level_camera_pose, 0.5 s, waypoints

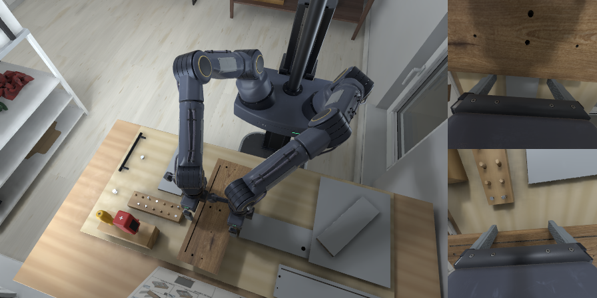R -110 901 309, -2 100 0, 34 0 94, 110. L 40 903 253, 2 100 0, 33 0 94, 110. Base. Camera 988, -1 86 51, 100 2 0
R473725327498600500534500594110 L510726313502600500533500594110 B500500500

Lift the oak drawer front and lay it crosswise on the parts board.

R483721337500600500557500582110 L512721316501600500557500582110
